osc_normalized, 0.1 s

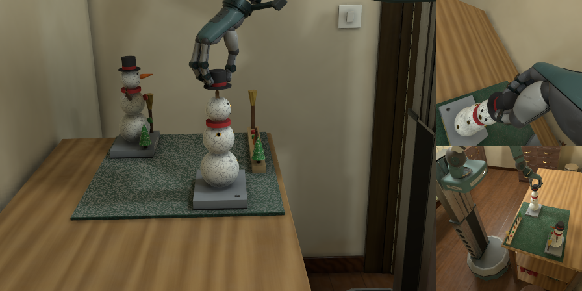R 486 264 270, 0 0 -100, 87 50 0, 28, tips 16 24 124, 21 67 125, 4 67 125. Base. Camera 467 1360 517, 2 -94 -34, -100 -1 -3

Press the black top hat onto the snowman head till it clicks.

[-0.005, 0.002, -0.036, 0.000, 0.000, 0.000, 0.72, 0.000, 0.000, 0.000, 0.000, 0.000, 0.000, 0.000, 0.000, 0.000, 0.000, 0.000, 0.000]
